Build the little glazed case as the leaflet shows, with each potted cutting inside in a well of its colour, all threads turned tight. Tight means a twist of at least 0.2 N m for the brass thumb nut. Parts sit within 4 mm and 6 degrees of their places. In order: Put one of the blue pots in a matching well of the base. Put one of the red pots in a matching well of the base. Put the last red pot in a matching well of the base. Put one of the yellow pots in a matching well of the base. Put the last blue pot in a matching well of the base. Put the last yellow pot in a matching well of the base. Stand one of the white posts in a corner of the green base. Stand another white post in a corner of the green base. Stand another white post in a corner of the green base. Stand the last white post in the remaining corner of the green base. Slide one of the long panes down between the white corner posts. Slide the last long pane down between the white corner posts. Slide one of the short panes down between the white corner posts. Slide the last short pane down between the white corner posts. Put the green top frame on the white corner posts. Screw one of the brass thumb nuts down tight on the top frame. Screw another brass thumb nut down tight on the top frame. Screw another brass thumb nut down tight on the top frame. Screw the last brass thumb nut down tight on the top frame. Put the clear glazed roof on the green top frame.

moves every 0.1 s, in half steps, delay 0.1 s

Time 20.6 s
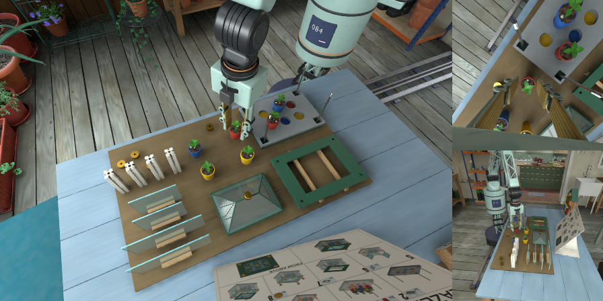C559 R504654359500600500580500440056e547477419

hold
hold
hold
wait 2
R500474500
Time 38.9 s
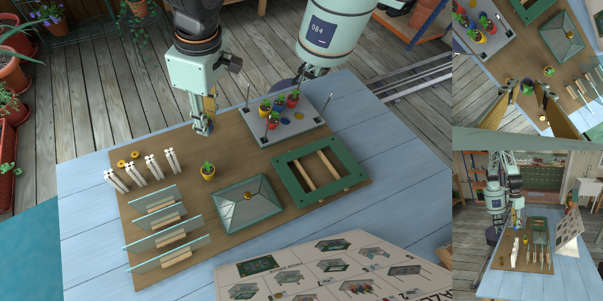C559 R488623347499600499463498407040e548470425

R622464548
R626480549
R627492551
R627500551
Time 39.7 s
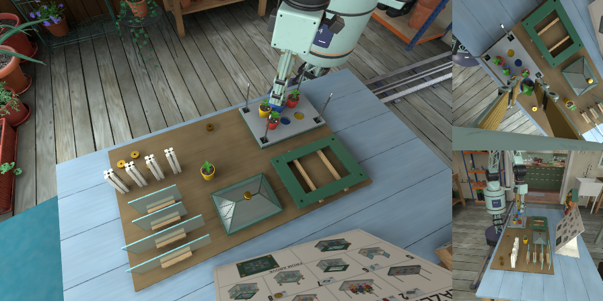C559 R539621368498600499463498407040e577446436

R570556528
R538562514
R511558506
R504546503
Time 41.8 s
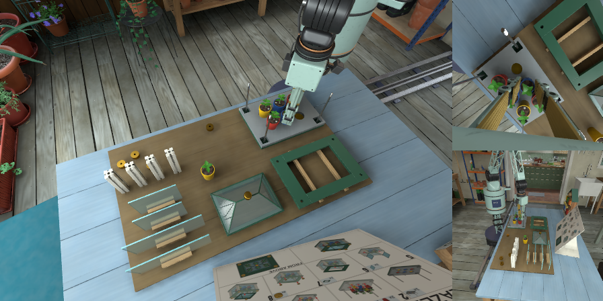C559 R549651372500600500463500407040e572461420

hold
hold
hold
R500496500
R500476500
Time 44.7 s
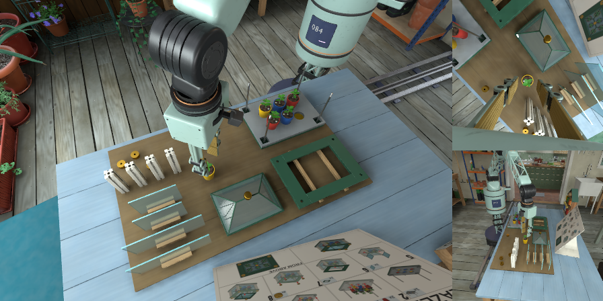C559 R484639322500600500463500407056e542496406

hold
R500526500
R500548500
R500564500
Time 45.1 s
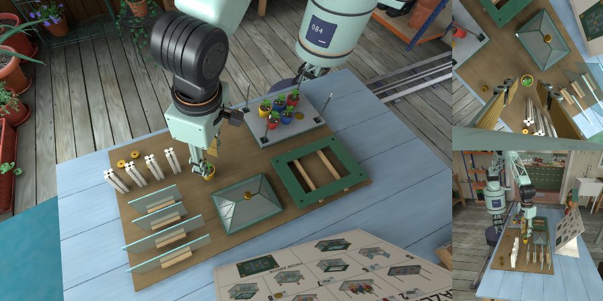C559 R484642322500600500463500407056e541499405

R502556500
R500542500
R500532500
R500514500
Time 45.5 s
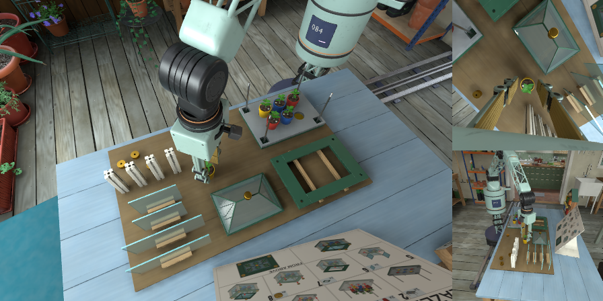C559 R484653322500600500463500407056e540504403

hold
hold
R500500500500500500483
hold
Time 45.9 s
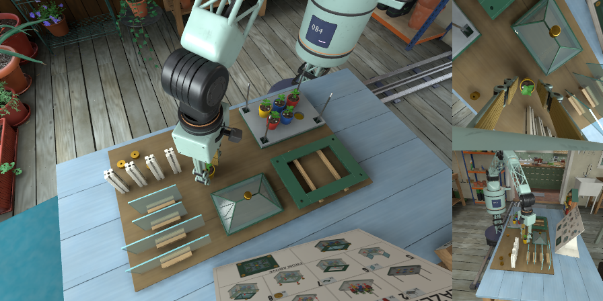C559 R484654322500600500463500407056e540504403

hold
hold
hold
hold
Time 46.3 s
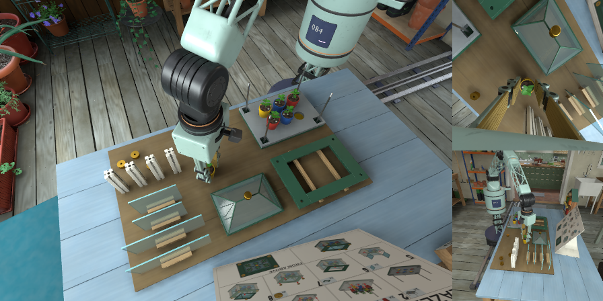C559 R484654322500600500463500407040e540504403

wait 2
R500478500
R502452500
R507416505
R516398513
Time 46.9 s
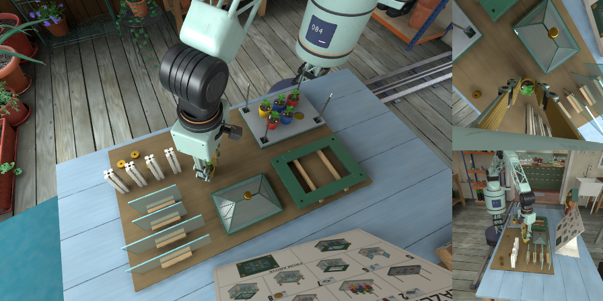C559 R484647322500600500463500407040e542498405

R533388524
R549390534
R568404546
R580420556
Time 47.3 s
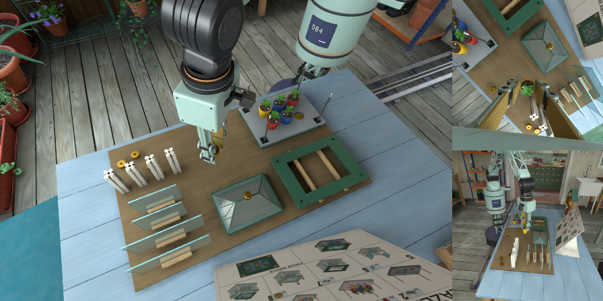C559 R492625327499600499463498407040e551478415

R591442564
R598458569
R604476572
R605486574
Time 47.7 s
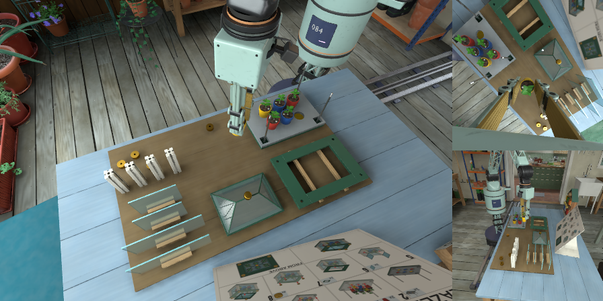C559 R511613341498600498463498407040e564459426

R605496574
R607502574
R607508574
R605514574
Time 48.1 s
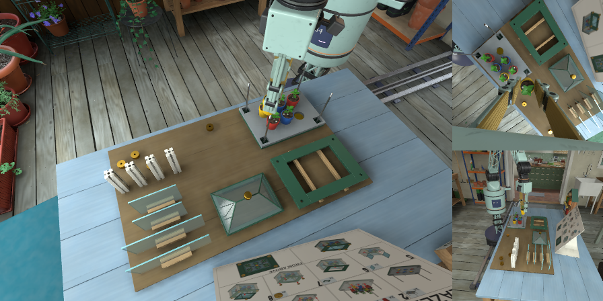C559 R533612357498600498463498407040e577447436

R603524574
R600534571
R587550563
R571564550
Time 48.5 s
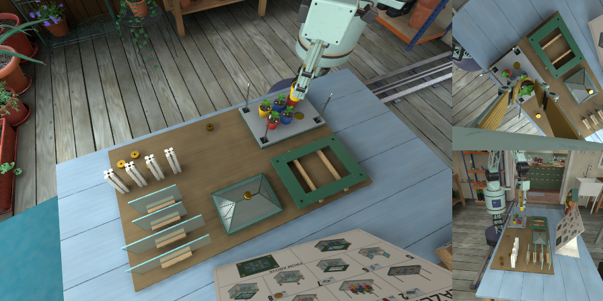C559 R554618371498600498463498407040e586441440

R545570532
R522568516
R505556505
R500544502
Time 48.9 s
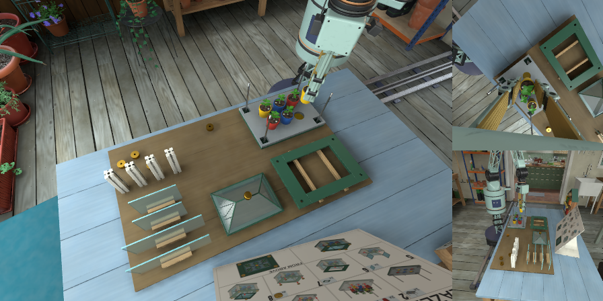C559 R562632377499600500463499407040e585446432

R500522500
hold
hold
hold
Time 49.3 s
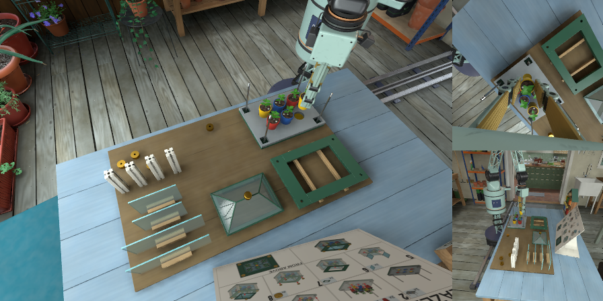C559 R562636377500600500463500407040e584448430

R502520500
R502540500
R500554498
R500552500
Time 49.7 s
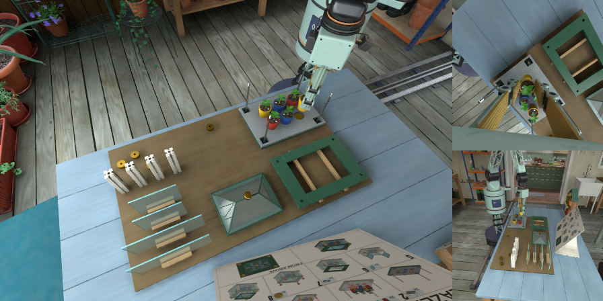C559 R562641377500600500463500407040e582453425

R500542500
R500530500
R500520500
R502516500
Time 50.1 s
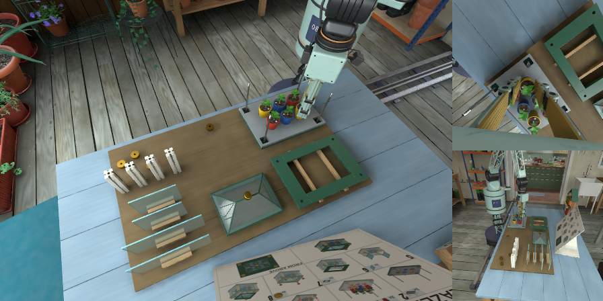C559 R562649377500600500463500407040e580457420

R500510500
hold
R500502500
hold
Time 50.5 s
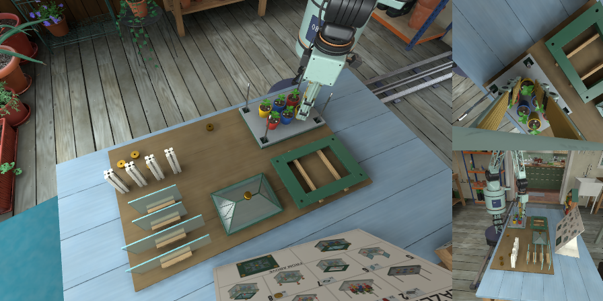C559 R562651377500600500463500407040e580458420

R500502500500500500509
hold
hold
hold
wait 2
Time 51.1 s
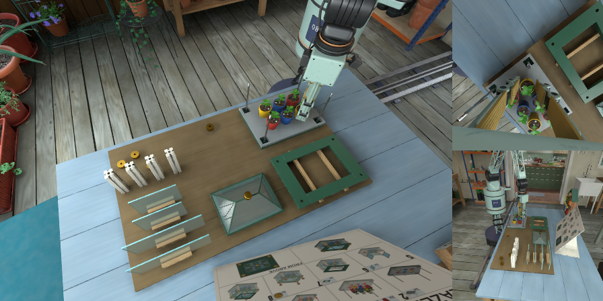C559 R562651377500600500463500407050e580458420

R500494500
R500474500
R496446499
R485414493500496500500
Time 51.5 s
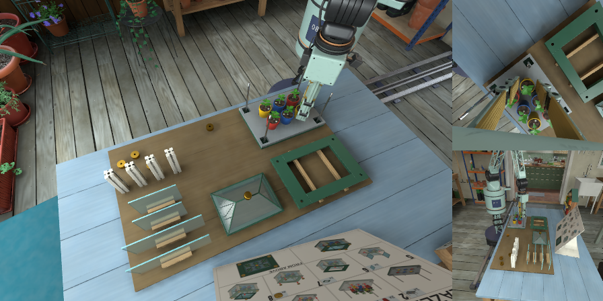C559 R562648377500600500463500407050e581454423

R470392485500494500500
R445390475500488500500
R421402463500484500500
R398426453502478498500
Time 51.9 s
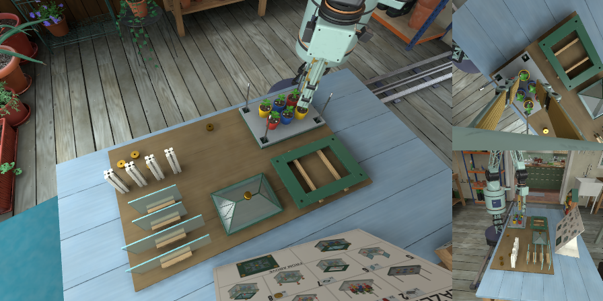C559 R554626373500600499469499405050e582445437

R385444447502476500490
R376466443502474500500
R374480441500474502500
R372492440499474504500
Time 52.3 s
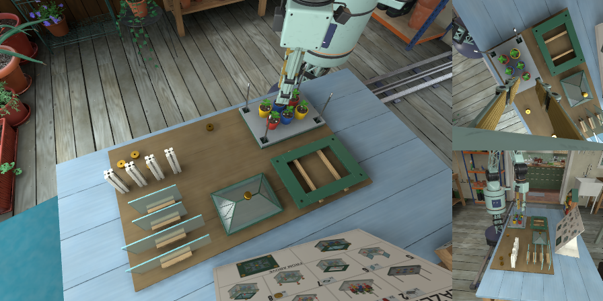C559 R530615362502600501486501401040e570450435

R372496440497474504500
R370500440497474504500
R370504442497472504500
R372506440497472506500
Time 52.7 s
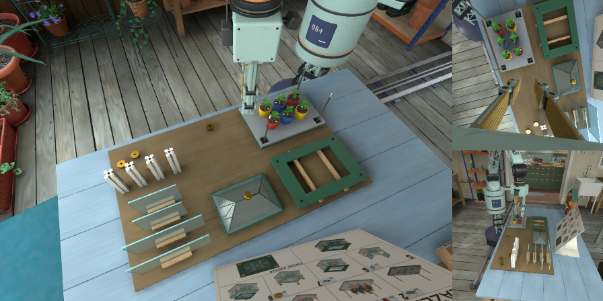C559 R504614350502600501505501400040e555463427

R370508440497474506500
R372510440497474506500
R372514440497474504500
R380520444495474503500
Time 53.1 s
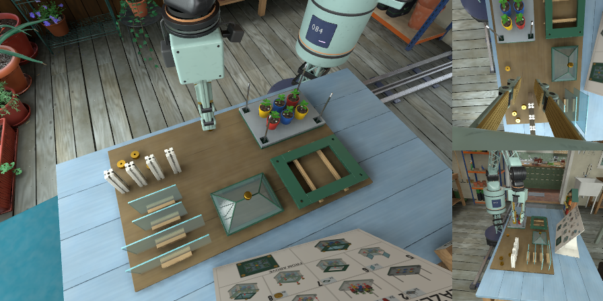C559 R478615337502600502524501403040e540482419

R391528450495476505500
R421540465495484505500
R453550476497490506500
R480552489
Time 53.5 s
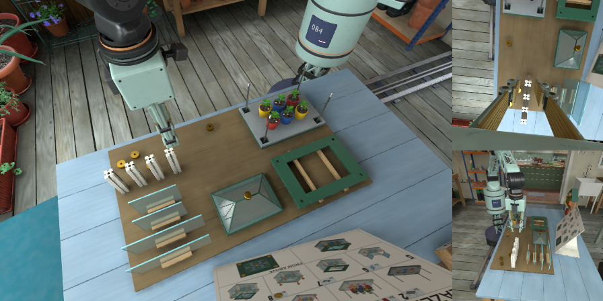C559 R458620329502600501538500407040e529502413

R493544495
R500528500
R500510500
R500500500498500502500
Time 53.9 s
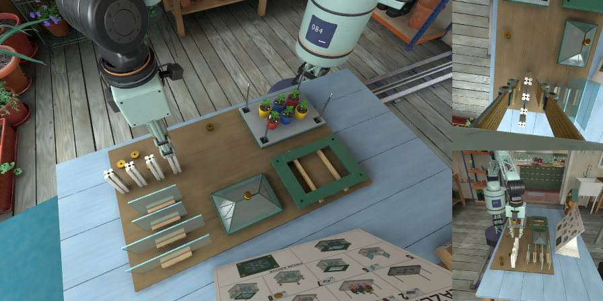C559 R457628328500600501539501408040e529503412

hold
R500504500
R502518498
R502536498
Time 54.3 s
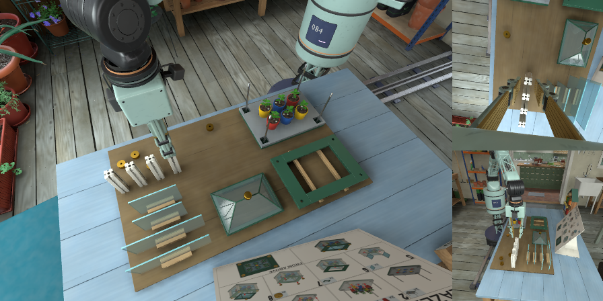C559 R457628328500600500539500408040e529503412

R502552498
R500558498
R500552500
R500540500
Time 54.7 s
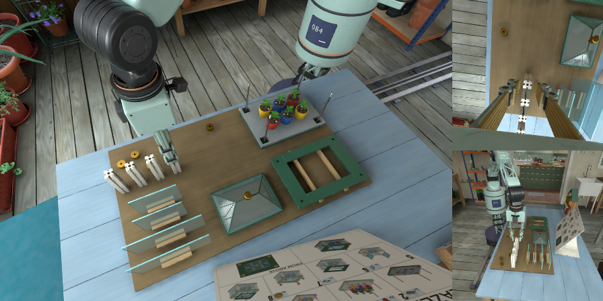C559 R457639327500600500539500408040e527509410

R500524500
R500520500
R500514500
hold
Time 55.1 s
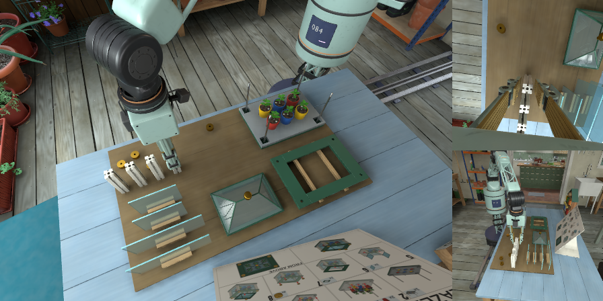C559 R457645327500600500539500408040e526511409

hold
R500498500500498500478
hold
R500500500
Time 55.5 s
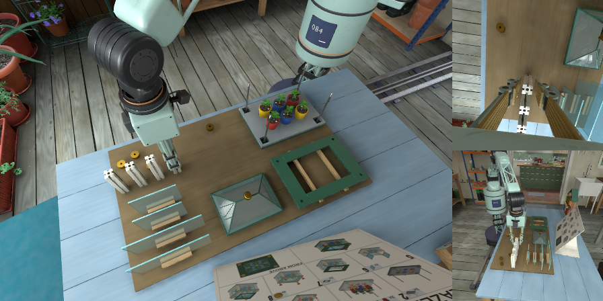C559 R457645327500600500540500408040e526511409

hold
hold
hold
hold
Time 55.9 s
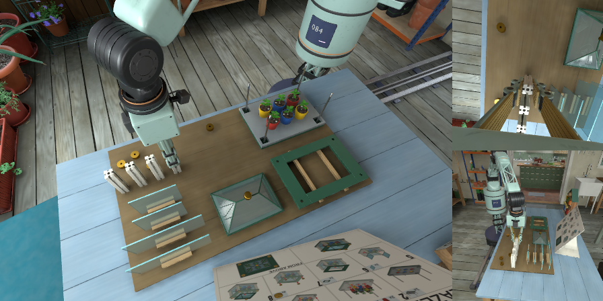C559 R457645327500600500540500408023e526511409

hold
R500478500
R502450500
R505412505
R511390508
R523376518
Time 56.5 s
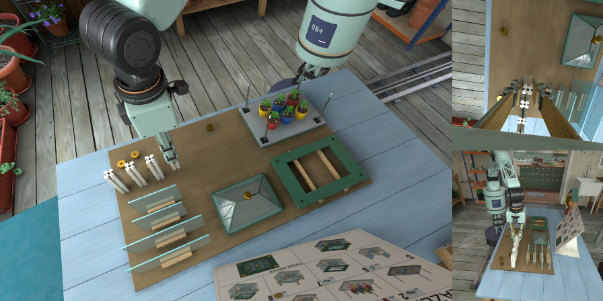C559 R458632328499600500540500408023e530501413

R535376524
R549384534
R564394545
R578412555
